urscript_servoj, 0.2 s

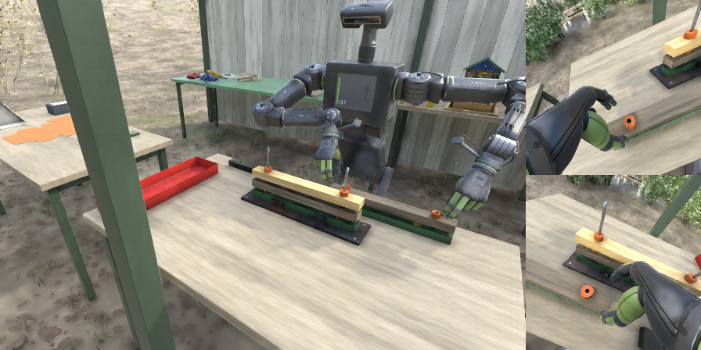R joints 66 18 -90 123 27 -89 108, 373 65 897, -1 30 -95, 100 0 -1, 63, tips 15 8 124, 23 86 125, 6 86 125, -10 40 66, -21 39 59. L joints 73 102 -96 110 101 -28 5, 371 442 898, 0 -30 -95, -100 -2 0, 63, tips 15 -8 125, 24 -86 125, 6 -86 125, -10 -40 66, -21 -39 60. Torso joints 427. Base. Camera 1325 435 1399, -72 -53 -45, -59 81 0
servoj([1.1489, 0.3169, -1.5786, 2.1457, 0.4700, -1.5535, 1.8895]) # right
rq_move(88) # right
set_thumb([0.015, 0.008, 0.124]) # right
set_index([0.023, 0.086, 0.125]) # right
set_middle([0.006, 0.086, 0.125]) # right
set_ring([-0.010, 0.040, 0.066]) # right
set_little([-0.021, 0.039, 0.059]) # right
servoj([1.2665, 1.7781, -1.6802, 1.9242, 1.7601, -0.4888, 0.0874]) # left
rq_move(88) # left
set_thumb([0.015, -0.008, 0.125]) # left
set_index([0.024, -0.086, 0.125]) # left
set_middle([0.006, -0.086, 0.125]) # left
set_ring([-0.010, -0.040, 0.066]) # left
set_little([-0.021, -0.039, 0.060]) # left
set_torso([0.427])
set_base([0.000, 0.000, 0.0000])

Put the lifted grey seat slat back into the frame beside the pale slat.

servoj([1.1343, 0.2780, -1.5794, 2.1149, 0.4512, -1.5525, 1.8986]) # right
rq_move(87) # right
servoj([1.2776, 1.7804, -1.7000, 1.8739, 1.8744, -0.4985, -0.0439]) # left
rq_move(87) # left
set_index([0.023, -0.086, 0.125]) # left
set_little([-0.021, -0.039, 0.059]) # left
